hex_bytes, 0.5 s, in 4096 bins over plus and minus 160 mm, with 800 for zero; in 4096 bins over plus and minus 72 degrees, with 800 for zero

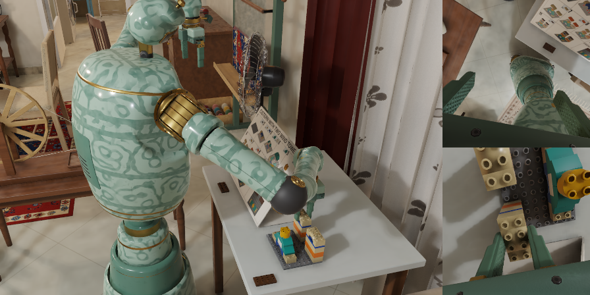R 255 844 1056, 0 100 0, -97 0 -24, 31. L -110 448 1471, 0 100 2, 53 2 -85, 110. Base. Camera 932, -1 49 87, 100 1 0

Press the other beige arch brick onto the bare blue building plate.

7FD7FB7B17FA7FF8019E8800800800800800800000800800800
